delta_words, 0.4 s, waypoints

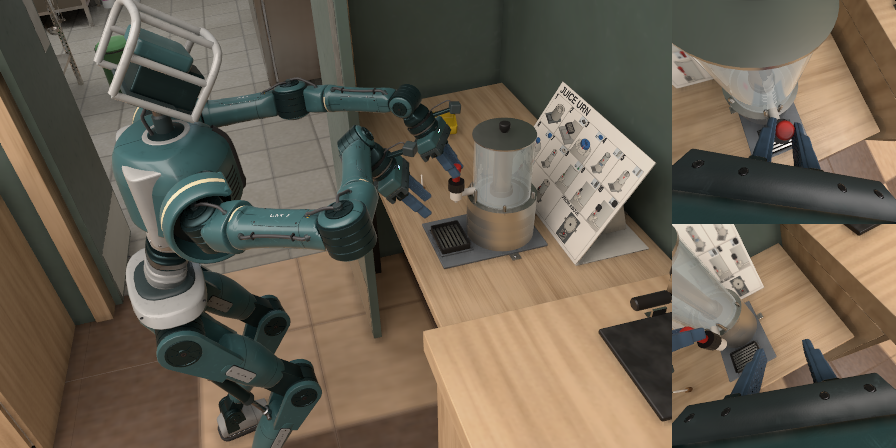R 98 827 1067, 65 76 -8, -11 -1 -99, 51. L 190 852 1222, 53 83 -19, -35 0 -94, 22. Base. Camera 1080, -7 63 78, 99 12 0

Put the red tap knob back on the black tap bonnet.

R right 0 cw 1 L left 1 down 8 near 1 tipaway 0 close 22 B500500500
